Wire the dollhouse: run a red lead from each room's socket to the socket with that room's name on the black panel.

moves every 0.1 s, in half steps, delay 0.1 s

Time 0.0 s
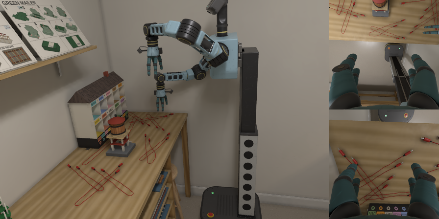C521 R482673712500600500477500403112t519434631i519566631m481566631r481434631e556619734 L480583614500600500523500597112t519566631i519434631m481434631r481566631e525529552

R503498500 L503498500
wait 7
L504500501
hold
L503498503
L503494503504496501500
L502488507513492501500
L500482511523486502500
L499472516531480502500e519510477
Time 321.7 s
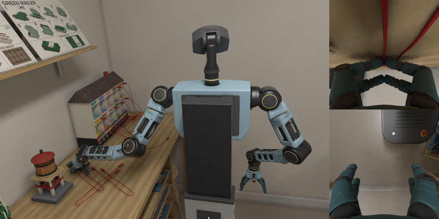C521 R607756566500600500404500528112t519434631i519566631m481566631r481434631e633662506 L354708581452569553426500433002t519508609i519490609m481494608r481506608e451653525

L503458500t500496497i500506496m500504498r500496498
L503450500t500497498i500505497m500502499r500497499
L503452500
L500464500m500503498r500497498
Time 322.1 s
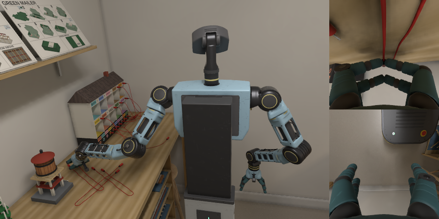C521 R607756566500600500404500528112t519434631i519566631m481566631r481434631e633662506 L354702581452569553426500433002t519508609i519490609m481494608r481506608e451652523

hold
hold
hold
hold
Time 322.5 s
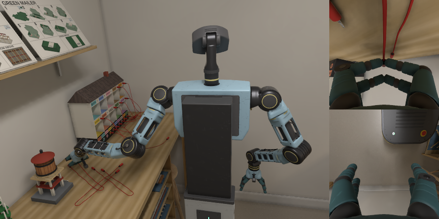C521 R607756566500600500404500528112t519434631i519566631m481566631r481434631e633662506 L354698581452569553426500433002t519508609i519490609m481494608r481506608e451651521

hold
hold
L503500500
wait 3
L529498492
L552498483e546516472
L552498483
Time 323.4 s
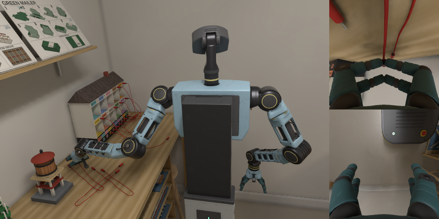C521 R607756566500600500404500528112t519434631i519566631m481566631r481434631e633662506 L356698580452569553426500433002t519508609i519490609m481494608r481506608e451651521

L532498489i500506495m500504497r500496497
Lt500496497i500507495m500505496r500495496
L503500500t500497498i500505496m500503498r500497498
hold
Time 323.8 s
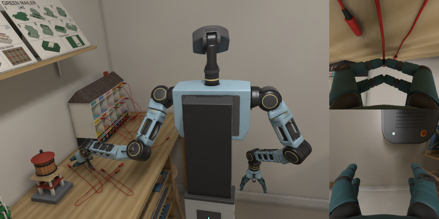C521 R607756565500600500404500528112t519434631i519566631m481566631r481434631e633662506 L361698579451569553426500433002t519508609i519490609m481494608r481506608e457653517

hold
L507476504500498500500t500495497i500508495m500505496r500494496
L514452511501494501500t500493495i500511492m500508493r500491493
L525420523503490503500m500509493
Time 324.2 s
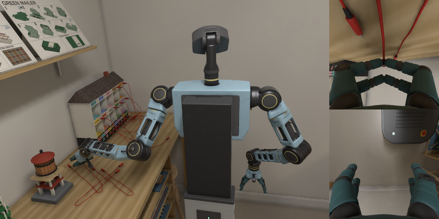C521 R607756566500600500404500528112t519434631i519566631m481566631r481434631e633662506 L362697579451569553426500433002t519508609i519490609m481494608r481506608e457653517

L535400533503486503500i500511491
L547390544503484503500t500491493i500514489m500511492r500490492
L555390552503482503500t500490492i500515487m500512490r500488490e514514508
L563398562504482504500t500489491i500517485m500514488r500486488e513520521
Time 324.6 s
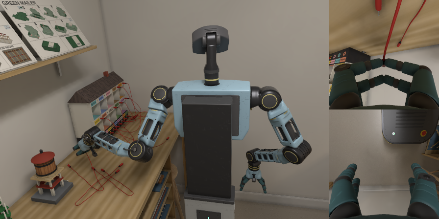C521 R607756566500600500404500528112t519434631i519566631m481566631r481434631e633662506 L367681584446568550432500427002t519508609i519490609m481495608r481505608e460653515

L568406567504480504500t500488489i500519482m500515485r500485485e511524532
L576418574504480504500t500486488i500520480m500517483r500483483e507524539
L582430580504480504500t500486487i500521479m500517482e504526548
L587446588504480504500r500483483
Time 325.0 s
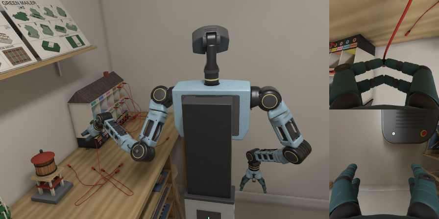C521 R607756566500600500404500528112t519434631i519566631m481566631r481434631e633662506 L378666595439566545441500420002t519508609i519490609m481495607r481505607e462656519

L590462591506478505500
L593484593504478507500
L593504593503476506500t500488490i500518483m500514487r500486487
L590528591503478506500t500491493i500515488m500511491r500489491
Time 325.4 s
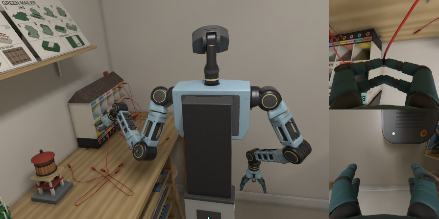C521 R607756566500600500404500528112t519434631i519566631m481566631r481434631e633662506 L393660610432563538451500413002t519508609i519490609m481495607r481505607e463661529

L583550584503478506500t500493495i500511491m500508494r500492494
L574572576503478506500
L563588565503480506500
L550592552503482506500
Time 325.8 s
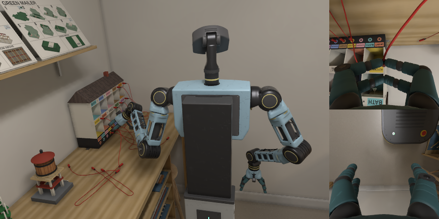C521 R607756566500600500404500528112t519434631i519566631m481566631r481434631e633662506 L406669624425560529464499407002t519508609i519490609m481495608r481505608e467665540

L536588537502486504500t500492494i500512490m500509492r500491492
L523570525503490503500t500491493i500514488m500511491r500489491
L513552512501494501500t500489491i500516485m500513488r500487488
L507532504t500488490i500518483m500515486r500485486
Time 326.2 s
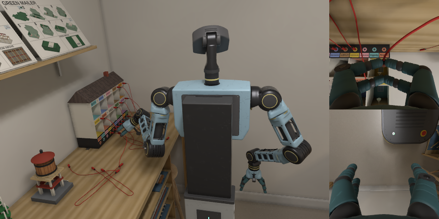C521 R607756566500600500404500528112t519434631i519566631m481566631r481434631e633662506 L412683631421557523472500404002t519508609i519490609m481495608r481505608e473668546

L503514500t500491492i500515487m500512490r500489490
Lt500493495i500511491m500508494r500492494
hold
hold
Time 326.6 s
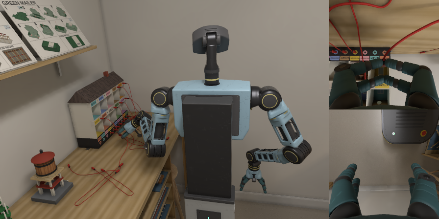C521 R607756566500600500404500528112t519434631i519566631m481566631r481434631e633662506 L413686631421557522472500404002t519508609i519490609m481495608r481505608e474668546

hold
hold
L498498496
hold
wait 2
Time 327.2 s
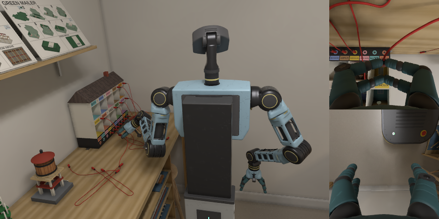C521 R607756566500600500404500528112t519434631i519566631m481566631r481434631e633662506 L412686631421557523472500404002t519508609i519490609m481495608r481505608e474668546

hold
L489528500497502489500
L476556502495502479500
L458572507494504475500
L442570512494504475500t500492494i500514489m500510492r500490492
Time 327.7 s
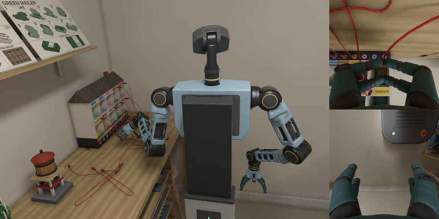C521 R607756566500600500404500528112t519434631i519566631m481566631r481434631e633662506 L410691631425563522472500404002t519508609i519490609m481495608r481505608e473668547

L430554516494504480500t500490492i500515486m500512489r500488489
L420540521497502486500t500489491i500517484m500514487r500486487
L413524522t500488489i500519482m500516485r500485485
L410512522500502494500t500486488i500520480m500517483r500483483
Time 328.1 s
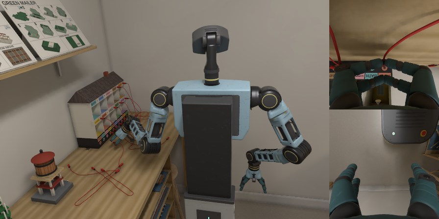C521 R607756566500600500404500528112t519434631i519566631m481566631r481434631e633662506 L399701635433571521470500405002t519508609i519490609m481495608r481505607e468666552

L420504521t500486487i500521478m500518482r500483482
L433500516
L451498511
L466498507
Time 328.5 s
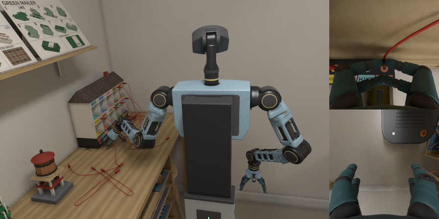C521 R607756566500600500404500528112t519434631i519566631m481566631r481434631e633662506 L386702638435573521469500405002t519508609i519490609m481495607r481505607e460662559

L482496502
Lt500488490i500518483m500514486r500486487
Lt500491493i500515487m500511491r500489491
L501498499t500493495i500512491m500508494r500492494
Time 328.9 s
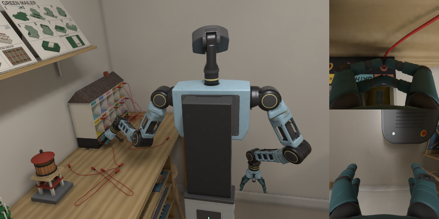C521 R607756566500600500404500528112t519434631i519566631m481566631r481434631e633662506 L382702639434572521469500405002t519508609i519490609m481495607r481505607e458661561

hold
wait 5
L500498500
L497496500
L493496502
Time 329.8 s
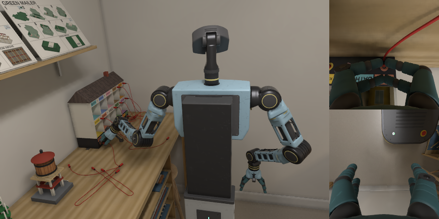C521 R607756566500600500404500528112t519434631i519566631m481566631r481434631e633662506 L382702639434572521469500405002t519508609i519490609m481495608r481505608e458661562

L489496500
L487498502
L484496502
L487498502
